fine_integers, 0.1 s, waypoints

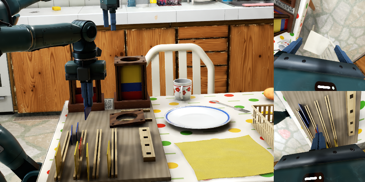R 422 -286 149, 0 0 -100, 99 -13 0, 1. L 486 371 279, 1 0 -100, -26 97 0, 110. Base. Camera 515 -1469 532, 4 96 -29, 100 -5 -3
42235,-28553,14931,23553,20766,44,146,48638,37068,27867,-4132,31056,-5,11000,0,0,0

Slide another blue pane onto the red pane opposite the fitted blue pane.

42551,-22562,18931,23598,20710,1,46,48586,37093,27867,-4130,31056,-14,11000,-23,-23,0
